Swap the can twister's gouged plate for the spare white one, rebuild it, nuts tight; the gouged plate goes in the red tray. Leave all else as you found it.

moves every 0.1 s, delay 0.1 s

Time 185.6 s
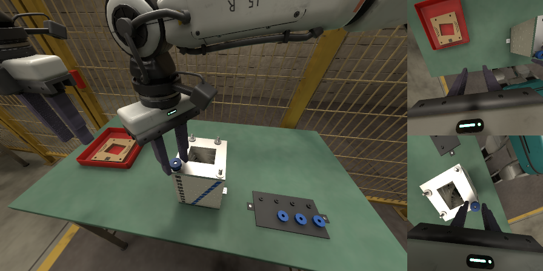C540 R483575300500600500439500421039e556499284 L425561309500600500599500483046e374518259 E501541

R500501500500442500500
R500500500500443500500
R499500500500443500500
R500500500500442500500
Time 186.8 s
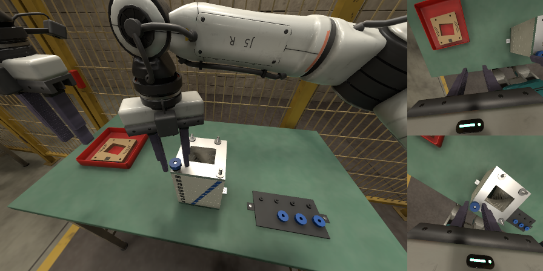C540 R483575300500600500593500537039e557517294 L425561309500600500599500483046e375518259 E501541

R500500500500446500475
R500501499500467500500
R500500499500488500500
R500500500
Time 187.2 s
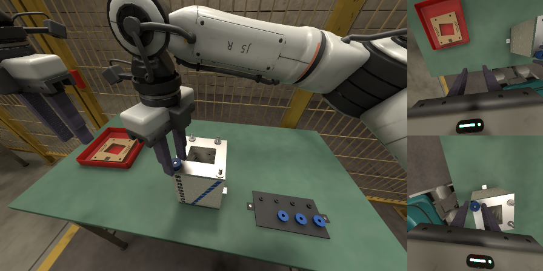C540 R483575300500600500546500589039e556521295 L425561309500600500599500483046e375518259 E501541

hold
hold
hold
hold
R500500500500524500500
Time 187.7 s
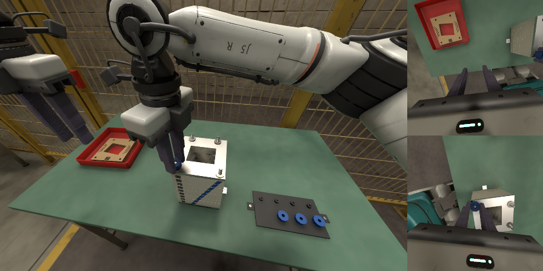C540 R483574300500600500544500590027e556521295 L425561309500600500599500483046e375518259 E501541

R500500500500549500500e502489497
R500500500500557500500
R500500500500557500500
R500500500500558500500
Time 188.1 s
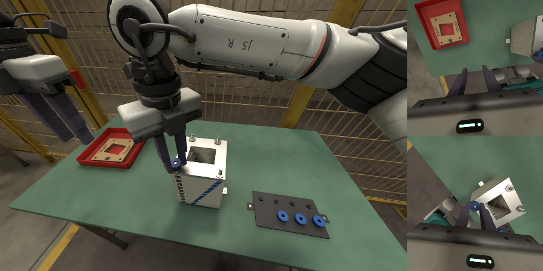C540 R483575300500600500585500552027e557518294 L425561309500600500599500483046e375518259 E501541

R500500500500558500500
R500500500500558500500e500485494
R500500500500558500500
R500500500500558500500
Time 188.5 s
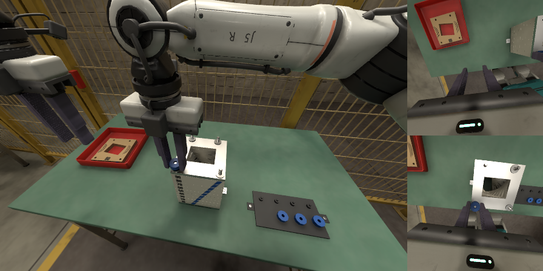C540 R483575300500600500595500468027e557513292 L425561309500600500599500483046e375518259 E501541

R500500500500557500500
R500500500500557500500e499485492
R501500500500558500500
R501500500500558500500
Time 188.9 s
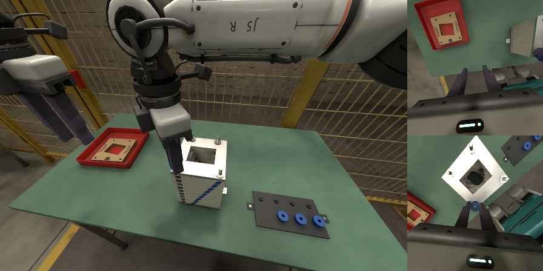C540 R483575300500600500537500407027e557507289 L425561309500600500599500483046e375518259 E501541

R501500500500557500500
R500500500500557500500e496483489
R500500500500558500500
R500500500500558500500
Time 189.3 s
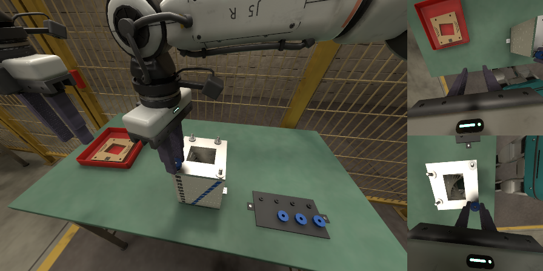C540 R483575300500600500453500412027e556500285 L425561309500600500599500483046e375518259 E501541

R500500500500558500500
R500500499500558500500e493483485
R500500499500557500500
R500500499500557500500
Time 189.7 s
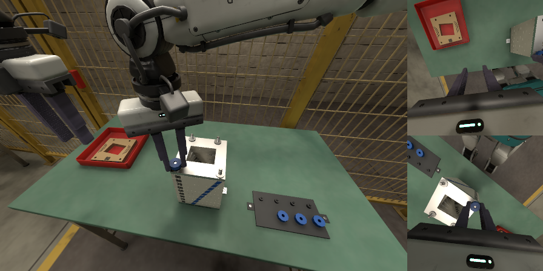C540 R483575300500600500402500480027e554493280 L425561309500600500599500483046e375518259 E501541

R500500499500557500500
R500500499500558500500e488484482
R500500499500558500500
R500500499500557500500
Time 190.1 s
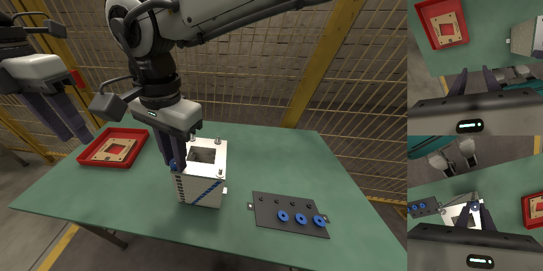C541 R483575300500600500421500562027e550487272 L425561309500600500599500483046e375518259 E501541

R500500499500553500513
R500500500500533500500
R500500500500512500500
hold
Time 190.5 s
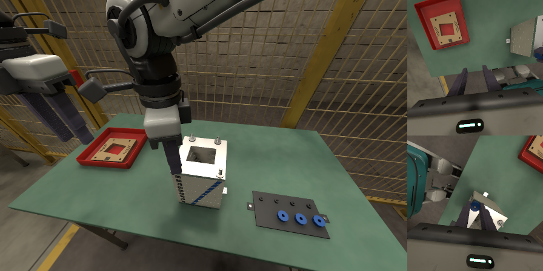C540 R483575300500600500481500598027e545482266 L425561309500600500599500483046e375518259 E501541

R500500500500496500500
R500500500500475500500
R500500500500454500500
R500500500500444500500e512511517
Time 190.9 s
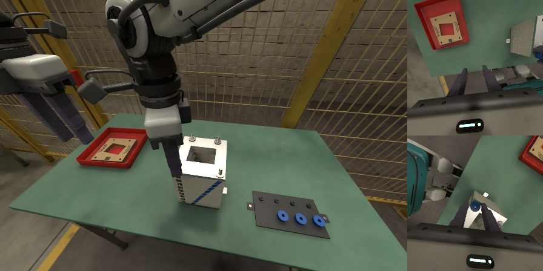C540 R483575300500600500468500595040e546483267 L425561309500600500599500483046e375518259 E501541

R500500500500442500500
R500500500500442500500
R500500501500443500500
R500500501500443500500
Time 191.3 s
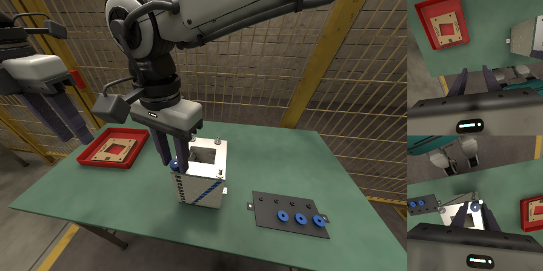C540 R483575300500600500407500538040e551489275 L425561309500600500599500483046e375518259 E501541

R500500500500443500500
R500500500500443500500e507515513
R500501500500442500500
R500501500500442500500
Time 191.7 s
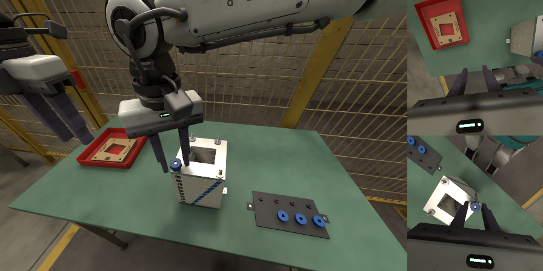C540 R483575300500600500411500454040e555496282 L425561309500600500599500483046e375518259 E501541

R500500500500443500500
R500500500500443500500e503514509
R500500500500443500500
R500500500499442500500
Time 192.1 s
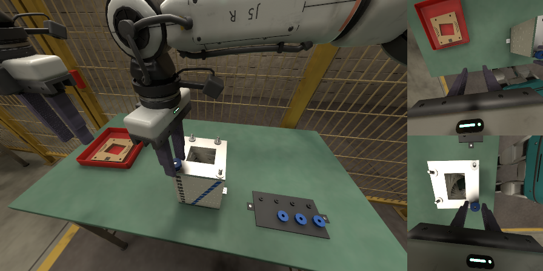C540 R483575300500600501478500402040e557503287 L425561309500600500599500483046e374518259 E501541

R500500500499442500500
R500501500500443500500e500512506
R500501500501443500500
R500500500500442500500
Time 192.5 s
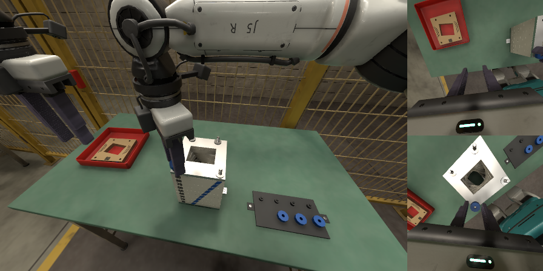C541 R483575300500600500560500420040e558510290 L425561309500600500599500483046e375518259 E501541

R500500500500442500500
R500500500500443500500
R500500500500443499500
R500500500500442499500e497508503
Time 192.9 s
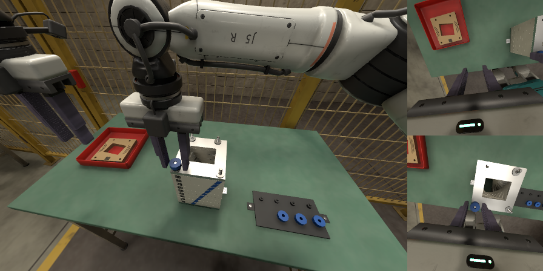C540 R483575300499600500600501495040e558516293 L425561309500600500599500483046e375518259 E501541

R500500499500442500500
R500500500500443500500
R500501500500447500475
R500500500501466500500
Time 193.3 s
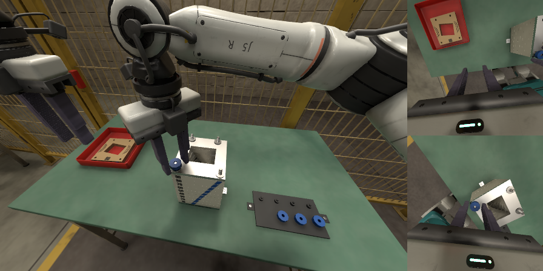C540 R483575300500600500569500573040e557520295 L425561309500600500599500483046e374518259 E501541

hold
R500500500500498500500
hold
hold
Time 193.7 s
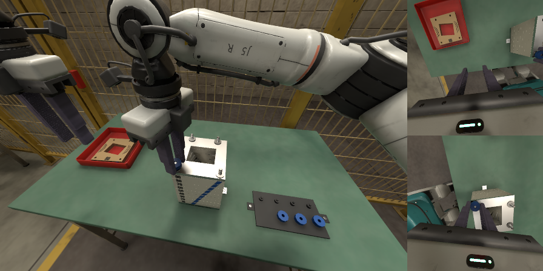C540 R483575300500600500544500590028e557522295 L425561309500600500599500483046e375518259 E501541

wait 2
R500500500500525500500
R500500500500549500500
R500500500500557500500e501488496
R500500500500557500500
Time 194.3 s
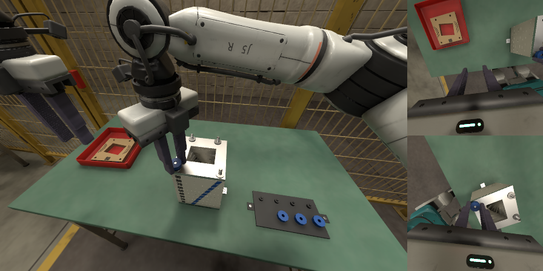C540 R483575300500600500572500569028e557520295 L425561309500600500599500483046e375518259 E501541

R500500500500558500500
R500500501500558500500
R500500501500558500500e501487495
R500500501500558500500
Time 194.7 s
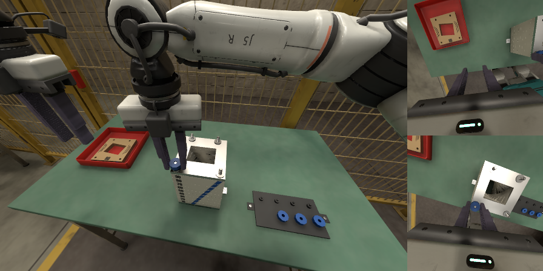C540 R483575300500600500600500500028e557515293 L425561309500600500599500483046e375518259 E501541

R500500500500557500500
R500500500500557500500e501485493
R501500500500558500500
R501500500500558500500
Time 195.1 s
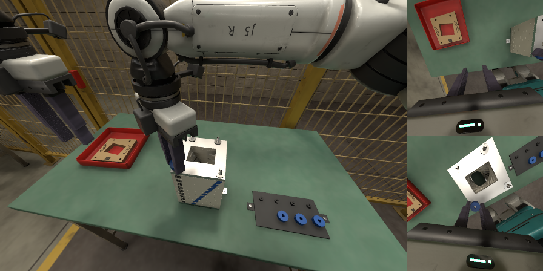C540 R483575300500600500556500417028e557509290 L425561309500600500599500483046e375518259 E501541

R501500500500557500500
R501500500500557500500e497483490
R501500500500558499500
R501500500500558499500
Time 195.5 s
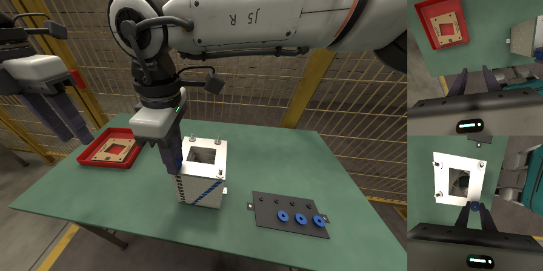C540 R483575300499600500484500401028e557503287 L425561309500600500599500483046e375518259 E501541

R501500500500558500500
R501500499500557500500
R501500499500557499500e492482485
R500500499500558499500
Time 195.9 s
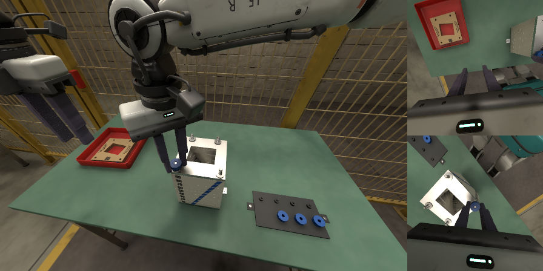C540 R483575300499600500409500459028e555496282 L425561309500600500599500483046e375518259 E501541

R500500499500558500500
R500500499500557500500
R500500499500557500500
R500500499500558500500
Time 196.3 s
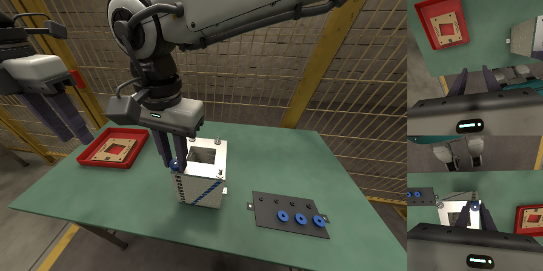C540 R483575300500600500406500533028e552489275 L425561309500600500599500483046e375518259 E501541

R500500499500558500500e485485479
R500500499500553500512
R500500500500533500500
hold
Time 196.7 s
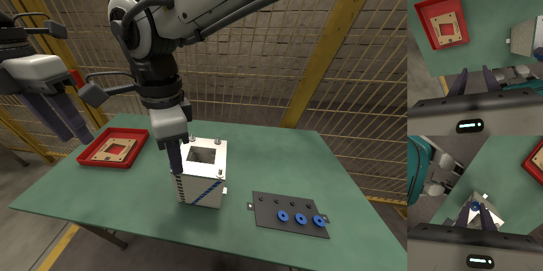C540 R483575300499600500473500596028e546483267 L425561309500600500599500483046e375518259 E501541

R500500500500502500500
hold
R500500500
R500500500500495499500
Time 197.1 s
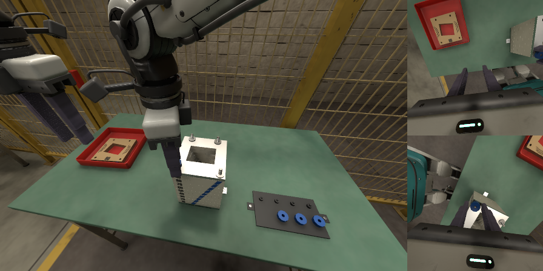C540 R483575300499600500483500599040e545482266 L425561309500600500599500483046e375518259 E501541

R500500500500475499500
R500500500500454500500
R500500500500444501500
R500500500500443500500
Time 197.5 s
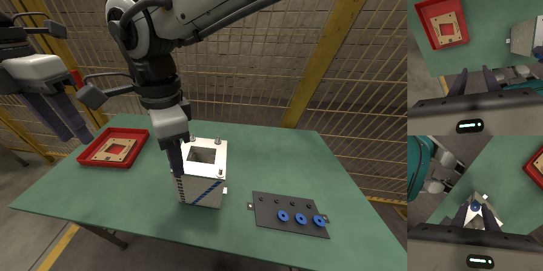C540 R483575300500600500450500586040e548485270 L425561309500600500599500483046e375518259 E501541

R500500500500443500500
R500500501500443500500e509515516
R500501501500442500500
R500500500500442500500
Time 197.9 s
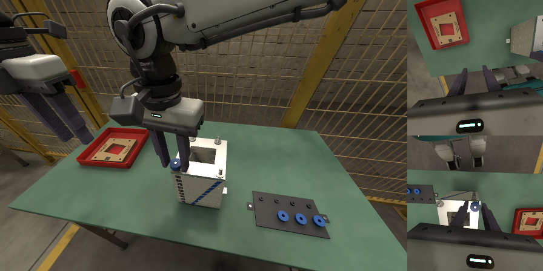C540 R483575300500600500402500517040e553491278 L425561309500600500599500483046e375518259 E501541

R500500500500443500500
R500500500500443500500e505514511
R500500500500443500500
R500500499500442500500
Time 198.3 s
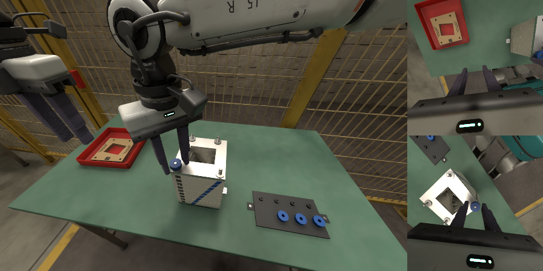C540 R483575300500600500423500436040e556498284 L425561309500600500599500483046e375518259 E501541

R500501500500442500500
R500501500500443500500
R500500500500443500500e501513507
R500500500500443500500
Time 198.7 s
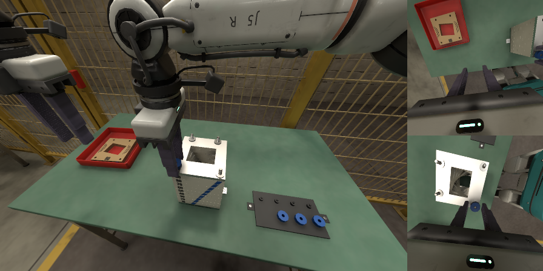C540 R483575300500600500500500400040e557506288 L425561309500600500599500483046e375518259 E501541

R500500500500443500500
R500500500500442500500
R500500500500442499500
R500500500500442499500e498511505
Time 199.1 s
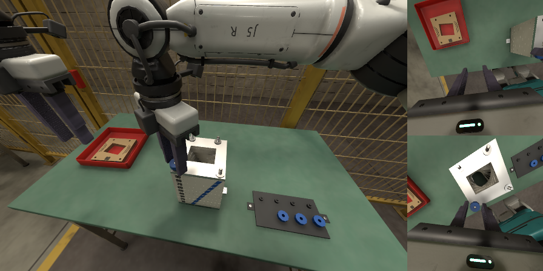C540 R483575300499600500576500435040e558512291 L425561309500600500599500483046e375518259 E501541

R500500500500443500500
R500501500500443500500
R500500500500442500500
R499500500500442500500
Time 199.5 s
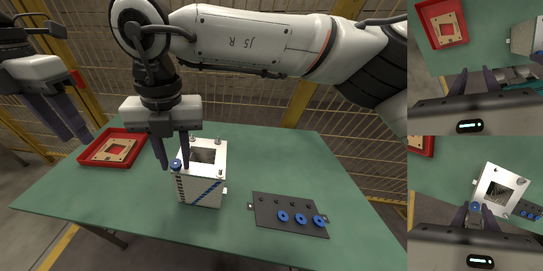C540 R483575300500600500599500516040e557518294 L425561309500600500599500483046e374518259 E501541

R500500500500443500500e498507502
R500500500500447500475
R500500500500466500500
hold
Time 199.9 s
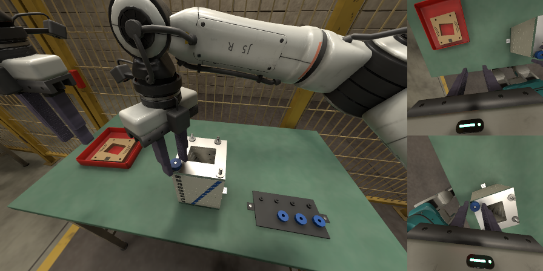C540 R483575300500600500561501579040e557521295 L425561309500600500599500483046e375518259 E501541

hold
R500500500501500500500
hold
hold
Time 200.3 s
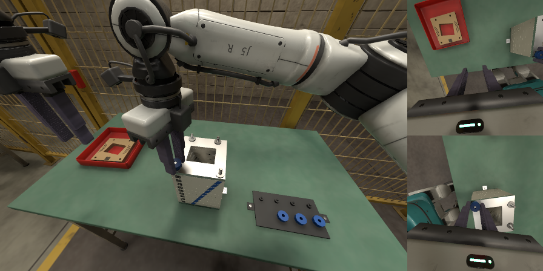C540 R483575300499600500544501590029e557522295 L425561309500600500599500483046e375518259 E501541

hold
R500500500500524499500
R500500500500549499500
R500500500500557500500
R500500500500557500500
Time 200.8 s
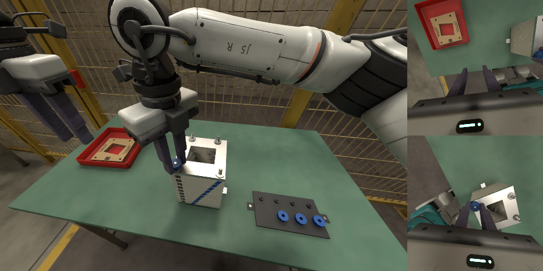C540 R483575300500600500573500569029e557520295 L425561309500600500599500483046e375518259 E501541

R500500500500558500500e501485495
R500500500500558499500
R500500500500558499500
R500500500500558500500
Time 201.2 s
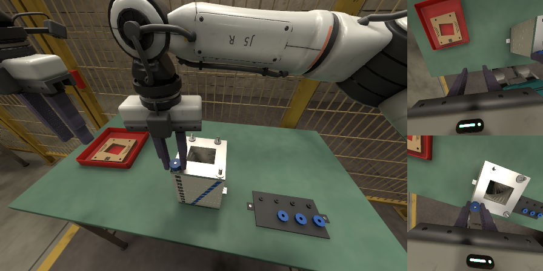C540 R483575300500600500599500489029e557515293 L425561309500600500599500483046e375518259 E501541

R500500500500557500500
R500500500500557500500
R500500500500558500500e499485493
R500500500500558500500
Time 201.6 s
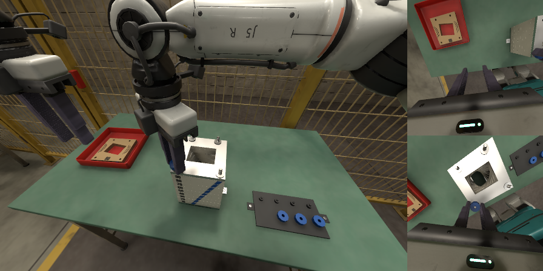C540 R483575300500600500556500417029e558510291 L425561309500600500599500483046e375518259 E501541

R500500500500558500500
R500500500500558500500e497484490
R500500500500557500500
R500500500500557500500
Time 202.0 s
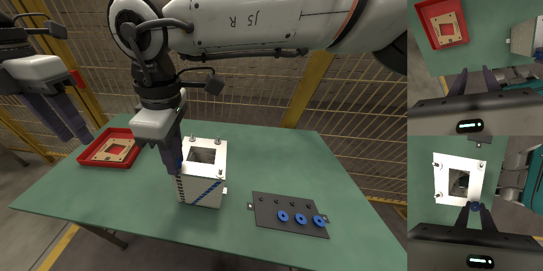C540 R483575300500600500472500404029e557503287 L425561309500600500599500483046e374518259 E501541

R500500500500558500500
R500500500500558500500e495483488
R500500500500557500500
R500500500500557500500
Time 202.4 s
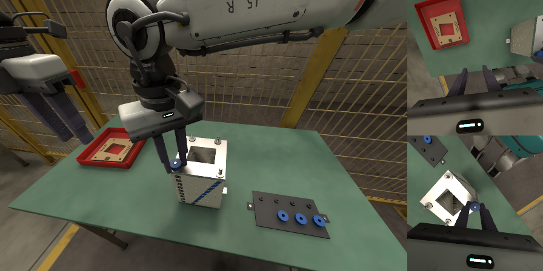C540 R483575300500600500409500459029e555497282 L425561309500600500599500483046e375518259 E501541

R500500500500558500500e492483484
R500500500500558500500
R500500500500557500500
R500500500500557500500
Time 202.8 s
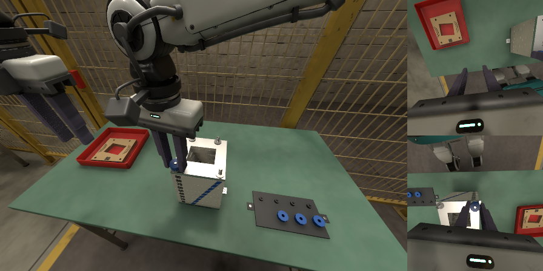C540 R483576300500600500406500533029e551490276 L425561309500600500599500483046e375518259 E501541

R500500500500558500500
R500500500500554500511
R500500500500533500500
R500500500500511500500
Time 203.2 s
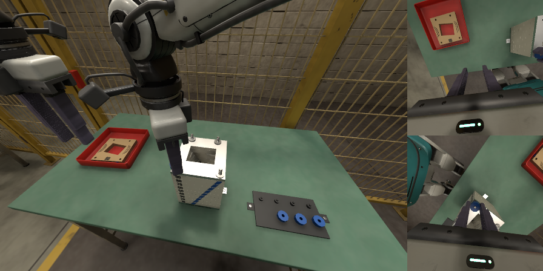C540 R483576300500600500473500596029e547484269 L425561309500600500599500483046e375518259 E501541

hold
R500500500500500500500
hold
R500500500500496500500
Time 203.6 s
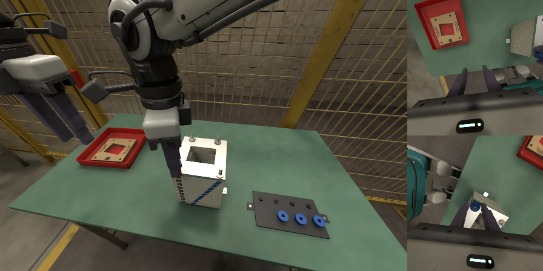C540 R483576300500600500483500599040e546483268 L425561309500600500599500483046e375518259 E501541

R500500500500479500500
R500500500500460500500e507507511
R501500500500452500500
R500500500500451500500
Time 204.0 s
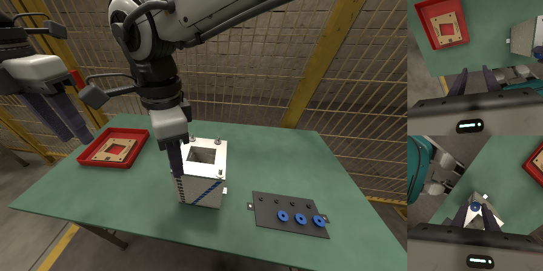C540 R483576300500600500454500589040e548485270 L425561309500600500599500483046e375518259 E501541

R500500500500450500500
R500500501501450500500
R500500500500450500500
R500500500500450500500
